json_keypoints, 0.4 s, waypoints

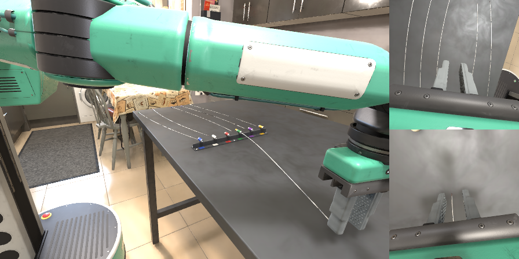R 649 -731 884, -1 0 -100, -99 16 1, 30. L 612 -24 1017, 15 -49 -86, -96 -29 0, 20. Camera 340 -855 1124, 35 86 -37, 93 -37 2
{"right": {"points": [649.5, -730.8, 1004.4, 673.5, -735.0, 884.3, 624.1, -727.2, 884.5]}, "left": {"points": [594.5, 35.0, 1120.2, 592.8, -29.6, 1017.2, 631.2, -18.2, 1017.1]}}

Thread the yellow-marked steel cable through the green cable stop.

{"right": {"points": [633.7, -719.4, 1072.8, 657.9, -723.7, 952.7, 608.5, -715.8, 952.9]}, "left": {"points": [594.3, 35.1, 1120.3, 592.7, -29.6, 1017.3, 631.0, -18.2, 1017.3]}}
